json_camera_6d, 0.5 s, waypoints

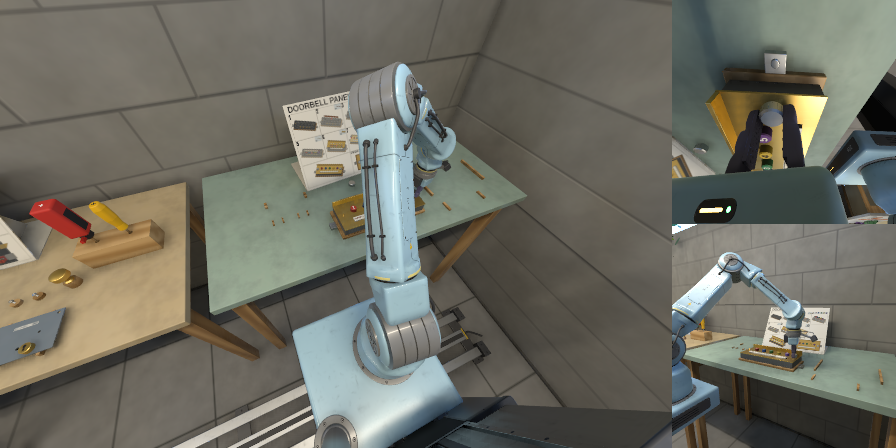R 280 -109 784, 0 60 80, 61 63 -48, 24. Base. Camera 615, 0 -61 -79
{"arm": {"position": [0.280, -0.109, 0.784], "rotation": [0.790, -0.488, 0.372, 0.614, 0.631, -0.475], "gripper": 0.024}, "base": [0.000, 0.000, 0.000]}

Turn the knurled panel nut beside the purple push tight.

{"arm": {"position": [0.280, -0.109, 0.784], "rotation": [0.790, -0.488, 0.372, 0.614, 0.631, -0.475], "gripper": 0.039}, "base": [0.000, 0.000, 0.000]}
